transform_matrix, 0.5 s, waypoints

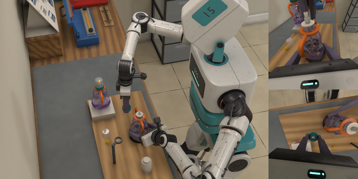R 437 -130 105, 0 0 -100, 21 98 0, 42. L 393 -19 53, 34 -78 -53, -92 -40 0, 89. Camera 621 1199 1533, -12 -71 -70, -98 18 -1
right matrix: -0.977 0.212 0.004 0.437 0.212 0.977 0.001 -0.130 -0.004 0.002 -1.000 0.105; gripper: 0.042
left matrix: 0.215 -0.916 0.338 0.393 -0.485 -0.400 -0.778 -0.019 0.848 0.003 -0.530 0.053; gripper: 0.089

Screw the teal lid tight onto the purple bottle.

right matrix: -0.856 -0.517 0.000 0.420 -0.517 0.856 -0.001 -0.086 0.001 -0.001 -1.000 0.220; gripper: 0.032
left matrix: 0.214 -0.916 0.338 0.393 -0.484 -0.400 -0.778 -0.019 0.849 0.003 -0.529 0.053; gripper: 0.080
